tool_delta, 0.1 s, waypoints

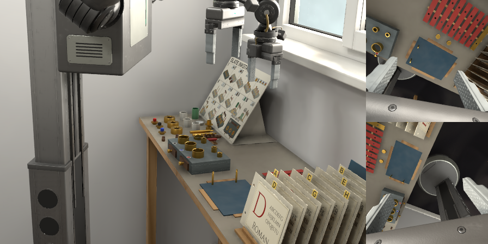R 108 244 1329, 0 100 0, -58 0 -81, 110. L 249 364 1577, 0 100 0, 54 0 -84, 92. Base. Camera 701, 1 30 95, 100 -3 0

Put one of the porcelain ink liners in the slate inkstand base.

R499500500500500500500 L499500500500501501500 B500500638
